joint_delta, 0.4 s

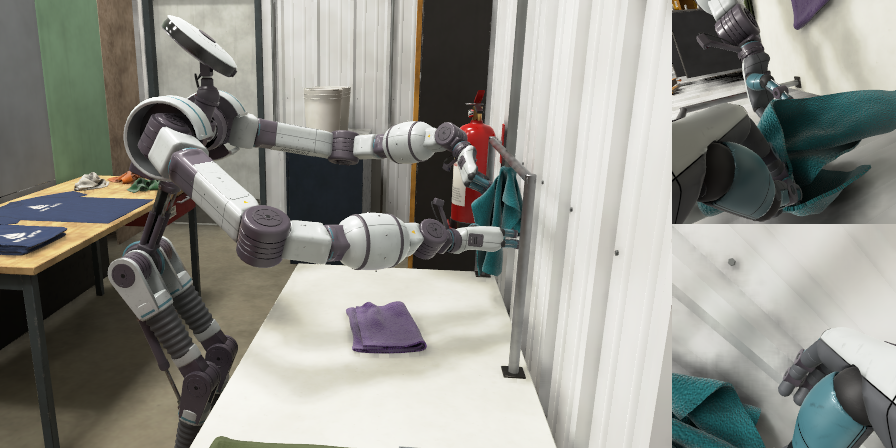R joints 82 39 -69 75 18 -7 134, 984 -121 1032, 40 89 -20, 91 -41 0, 62, tips 21 17 153, 30 99 154, 6 100 154. L joints 97 29 -65 68 -84 45 71, 1004 52 1121, 86 -18 -48, 30 94 19, 0, tips 31 -58 152, 27 -74 158, 7 -53 149. Torso joints 487. Base. Camera 756 -1805 1502, -13 96 -26, 99 14 0

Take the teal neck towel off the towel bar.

R545462436441529544497501t500500500i500500500m500500500 L501498495492498509495500t495472484i501535486m500500499 T499 B500500500
